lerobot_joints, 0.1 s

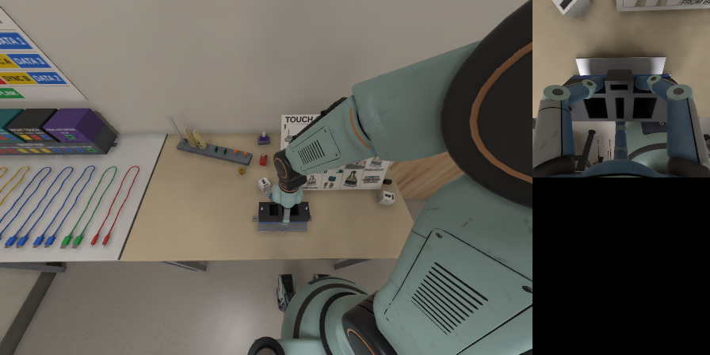R joints -26 10 134 -5 29 150, 285 148 85, -2 1 -100, -51 -86 0, 62, tips 0 -37 146, 30 13 145, -42 23 147. Torso joints 280. Base. Head 0 58. Camera 41 210 666, 53 0 -85, 0 -100 0
{"j1.pos": -25.6, "j2.pos": 10.4, "j3.pos": 134.2, "j4.pos": -4.8, "j5.pos": 29.3, "j6.pos": 150.2, "grip.pos": 44, "thumb_x.pos": 0.0, "thumb_y.pos": -37.1, "thumb_z.pos": 145.6, "index_x.pos": 29.8, "index_y.pos": 13.3, "index_z.pos": 144.9, "middle_x.pos": -41.9, "middle_y.pos": 22.5, "middle_z.pos": 147.1, "t1.pos": 280.0, "forward.pos": 0.0, "left.pos": 0.0, "turn_left.pos": 0.0, "pan.pos": -0.1, "tilt.pos": 58.0}

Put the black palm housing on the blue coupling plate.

{"j1.pos": -25.6, "j2.pos": 10.8, "j3.pos": 134.3, "j4.pos": -4.7, "j5.pos": 28.7, "j6.pos": 150.2, "grip.pos": 33, "thumb_x.pos": 0.0, "thumb_y.pos": -29.4, "thumb_z.pos": 144.0, "index_x.pos": 16.7, "index_y.pos": 16.3, "index_z.pos": 141.8, "middle_x.pos": -20.2, "middle_y.pos": 8.1, "middle_z.pos": 141.2, "t1.pos": 280.0, "forward.pos": 0.0, "left.pos": 0.0, "turn_left.pos": 0.0, "pan.pos": -0.1, "tilt.pos": 58.0}
